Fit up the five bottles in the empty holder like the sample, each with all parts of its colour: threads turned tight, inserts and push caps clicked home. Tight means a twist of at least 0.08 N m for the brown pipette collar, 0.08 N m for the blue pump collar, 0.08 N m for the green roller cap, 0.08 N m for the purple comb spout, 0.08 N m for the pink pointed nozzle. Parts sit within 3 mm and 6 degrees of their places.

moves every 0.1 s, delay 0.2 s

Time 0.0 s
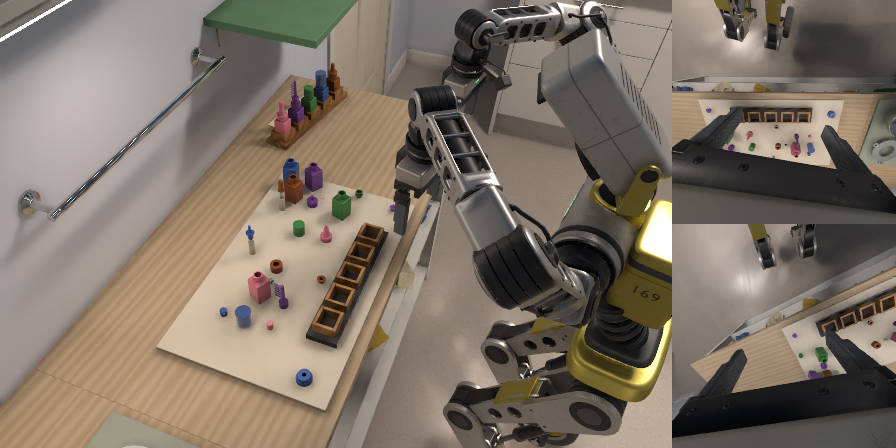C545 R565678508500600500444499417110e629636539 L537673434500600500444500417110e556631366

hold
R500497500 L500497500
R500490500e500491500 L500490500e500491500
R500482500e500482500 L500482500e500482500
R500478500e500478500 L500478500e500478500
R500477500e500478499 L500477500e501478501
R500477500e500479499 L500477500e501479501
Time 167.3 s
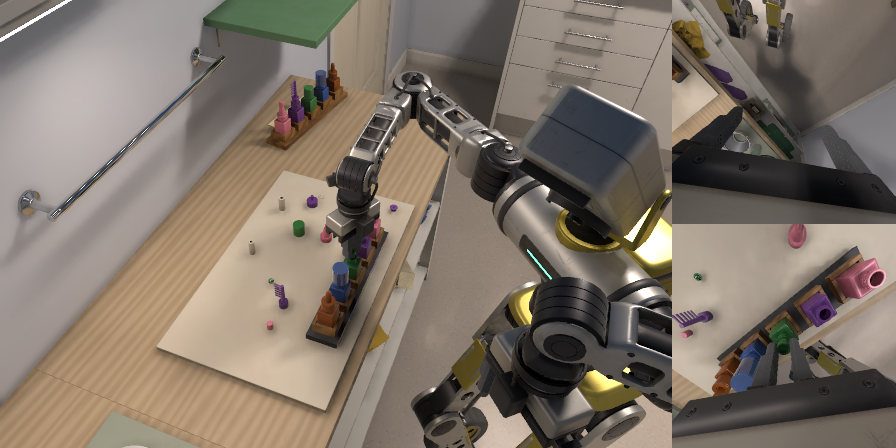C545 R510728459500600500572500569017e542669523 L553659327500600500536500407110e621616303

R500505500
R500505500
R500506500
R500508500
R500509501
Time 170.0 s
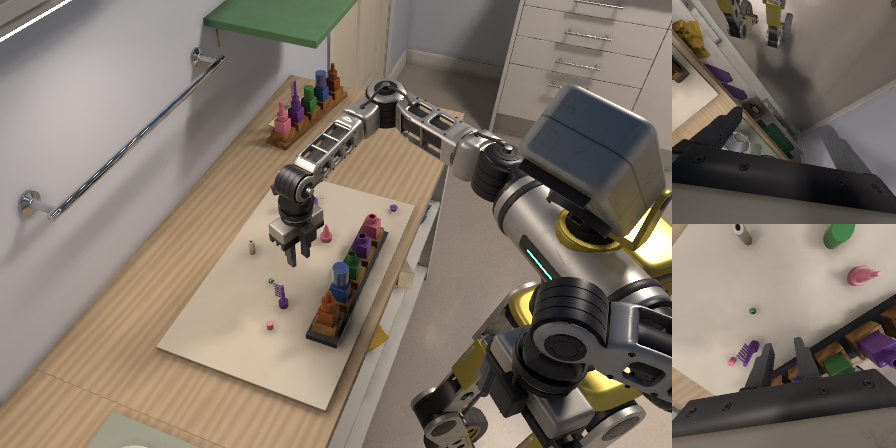C545 R478735458501600500572500570028e527669513 L553659327500600500536500407110e621616303

R477524500
R488519500
R495511500
R499503500
hold
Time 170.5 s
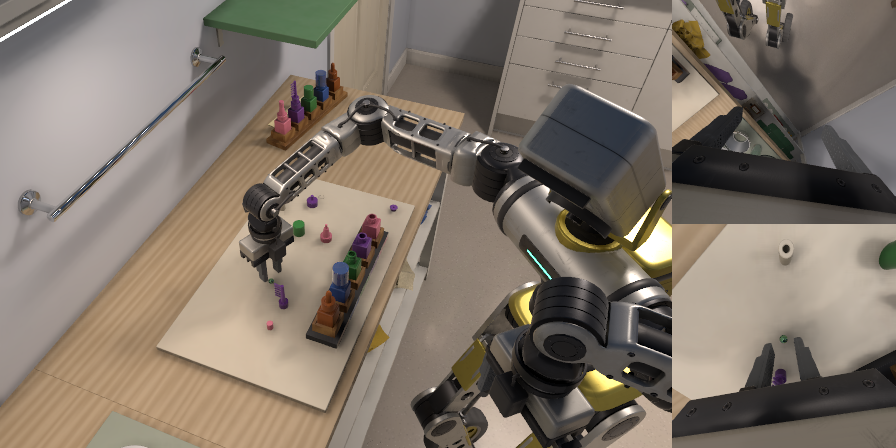C545 R465747458500600500572500570028e518672503 L553659327500600500536500407110e621616303

hold
hold
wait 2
R500506500
R500512500
R500513500
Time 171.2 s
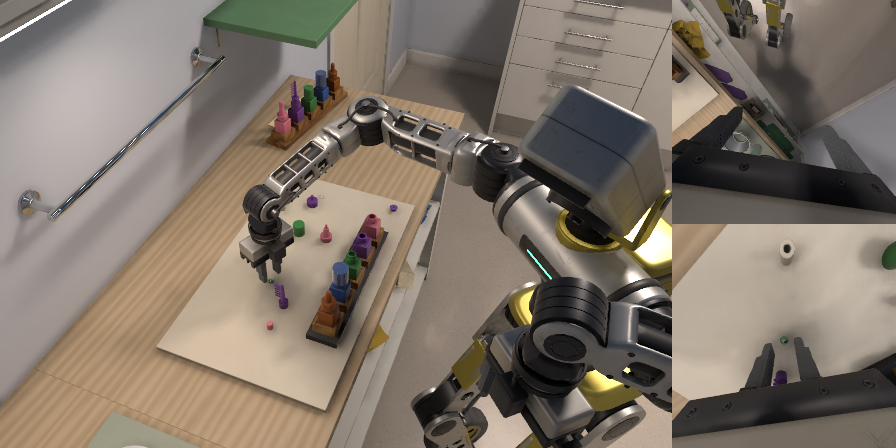C545 R465747458500600500572500570028e518673503 L553659327500600500536500407110e621616303

R500511500
hold
R500502500
hold
R500500500500499500471
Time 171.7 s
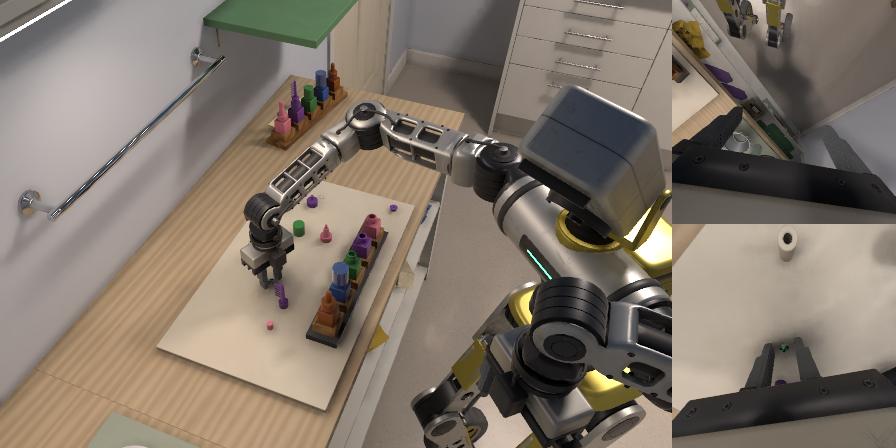C545 R465753458500600500572500570028e517675502 L553659327500600500536500407110e621616303

hold
hold
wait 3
R502490500
R507480500
R519471500500501500500
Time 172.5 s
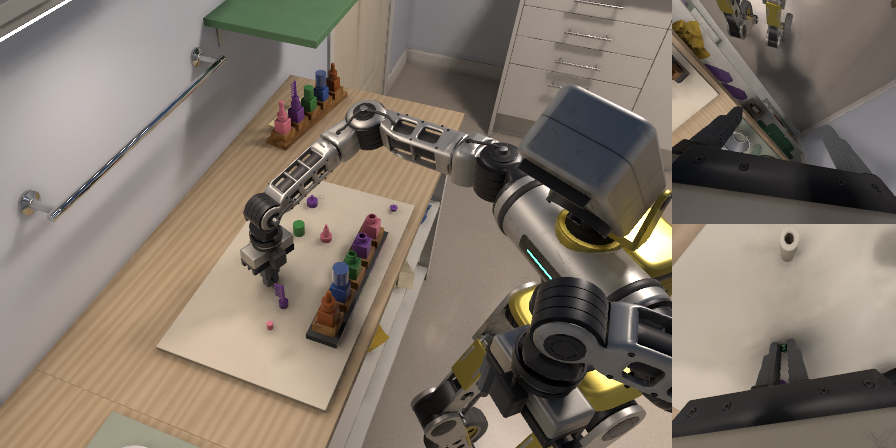C545 R465753458500600500571500570011e517675502 L553659327500600500536500407110e621616303

R531466501e517486521
R541467501
R548471500
R550473500
R550474500500501499500
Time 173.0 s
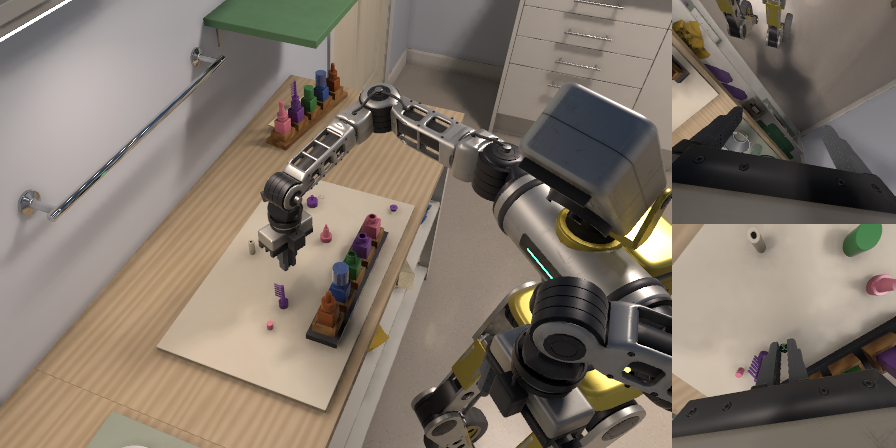C545 R477737458499600500572501570011e525669511 L553659327500600500536500407110e621615303

R550477500
R547483500
R534495500
R520506500
R509507500
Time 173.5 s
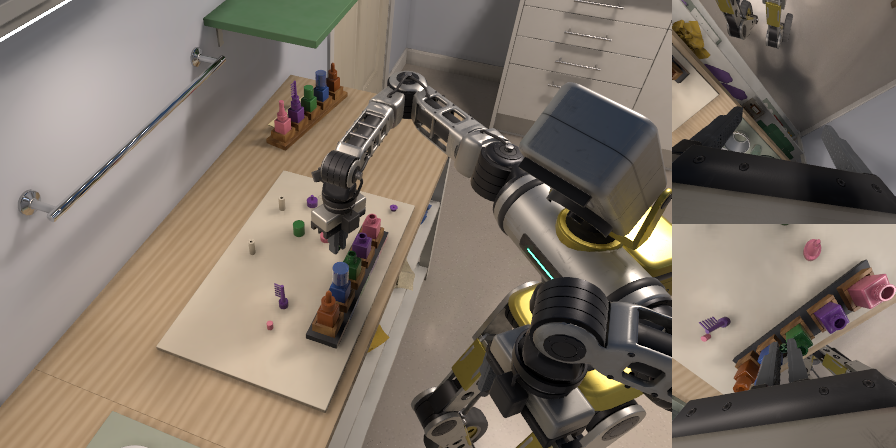C545 R504724459499600500572501569011e539668522 L553659327500600500536500407110e621615303

hold
R501500500
hold
hold
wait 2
R500503500
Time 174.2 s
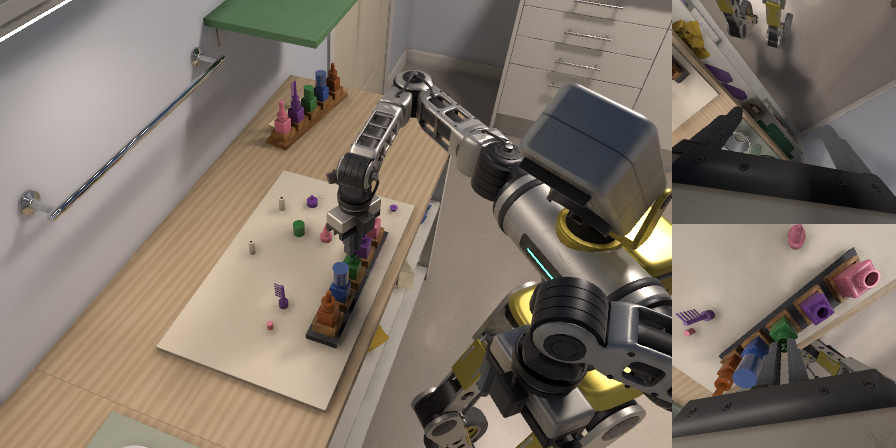C545 R510726459500600500572500569011e542669523 L553659327500600500536500407110e621615303

R500505500
R500506500
R500506500
hold
hold
R500501500500500500515
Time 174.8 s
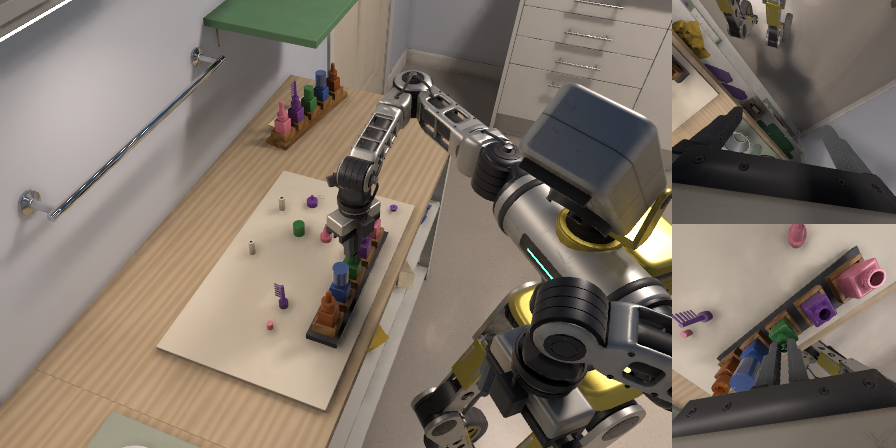C545 R510728459500600500572500569011e542669523 L553659327500600500536500407110e621615303

hold
hold
hold
hold
hold
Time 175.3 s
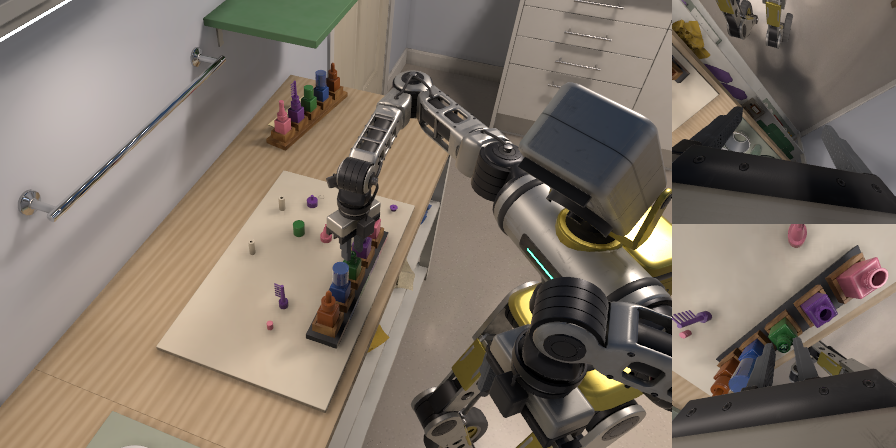C545 R510729459500600500572500569026e542669523 L553659327500600500536500407110e621615303

R500494500
R499488501500499500519
R496485505500492500500
R491486510500483500500
R484495520500473500500
R478506529500465500500
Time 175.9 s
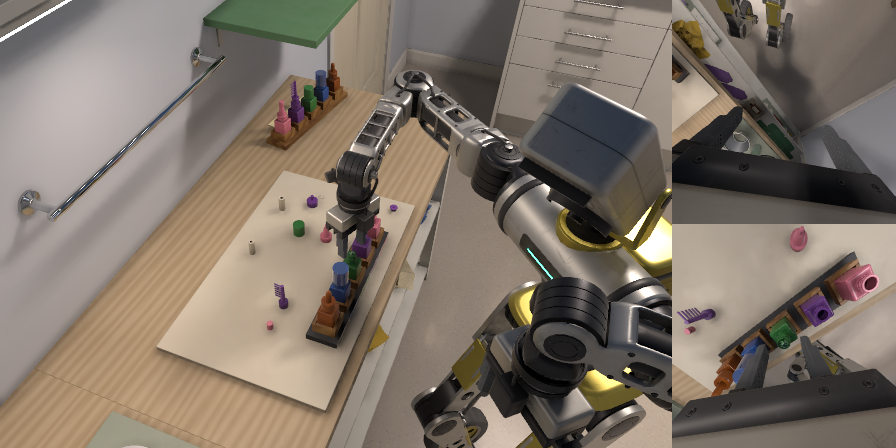C545 R509724460500600500568500573045e542669524 L553659326500600500536500407110e621615303

R474513533500462500500
R473516533500461500500
R474518534500461500500
R474518534500461500500
R473517534500461501500
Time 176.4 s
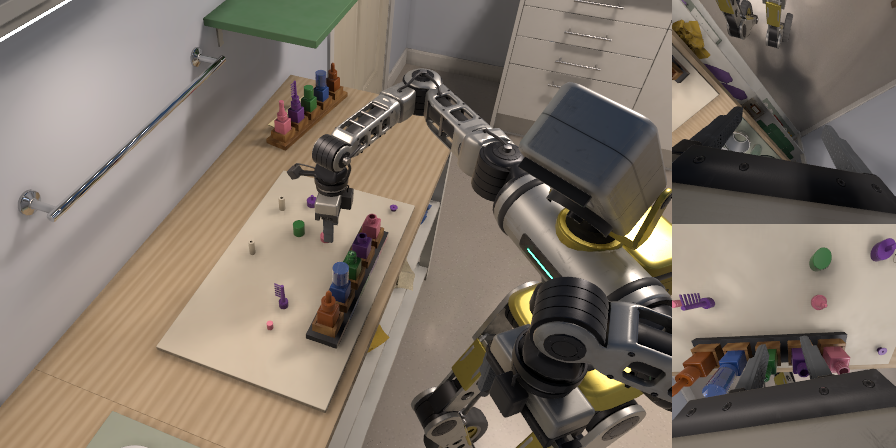C545 R497727475500600499512500599045e547669526 L553659327500600500536500407110e621615303

R474517533500461501500
R477518529500461501500
R480518525500463501500
R486515518501474500500
R492512510501486500500
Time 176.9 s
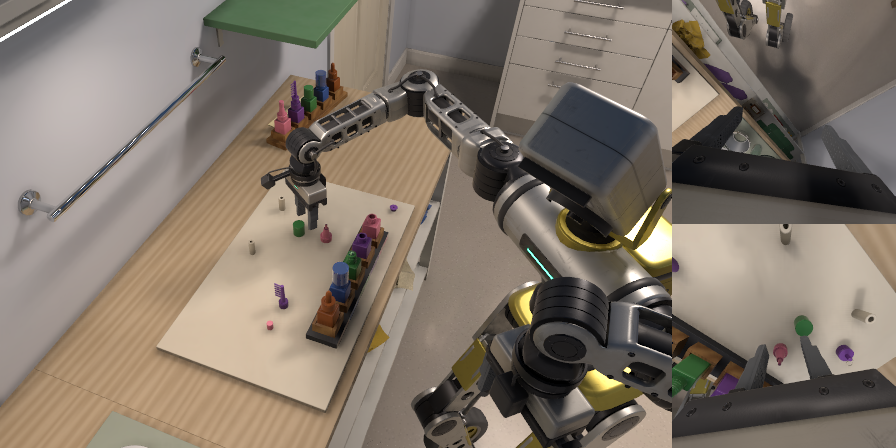C545 R483737493500600499441501581045e546670525 L553659327500600500536500407110e621615303

R496507504500494501500
hold
hold
hold
hold
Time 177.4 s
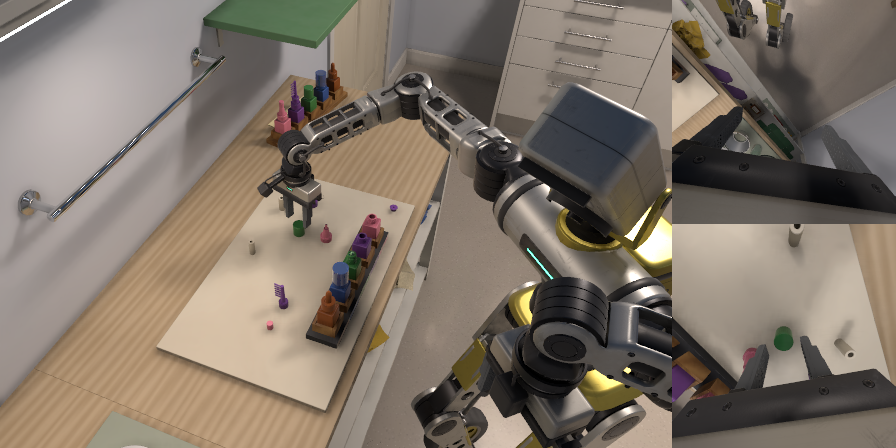C545 R478743498500600500422500563045e543670524 L553659327500600500536500407110e621615303

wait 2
R500508500
R500516500
R500518500
R500515500
R500508500
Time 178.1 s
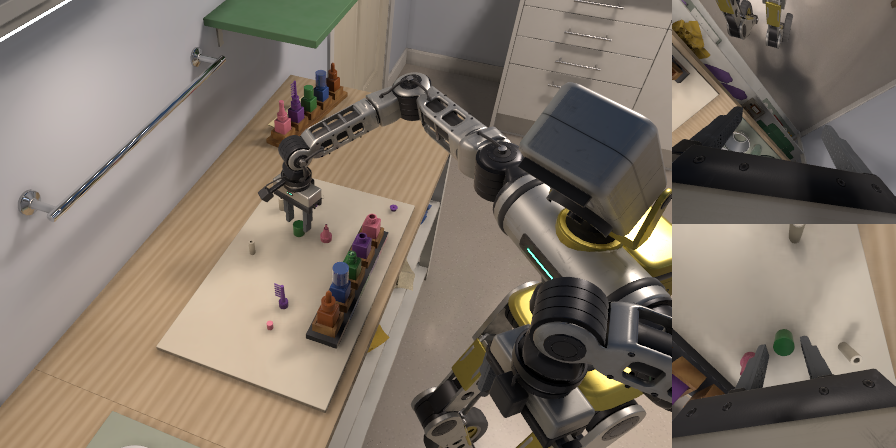C545 R478747498500600500422500563045e543671524 L553659327500600500536500407110e621615303

hold
hold
R500500500500500500472
hold
hold
hold
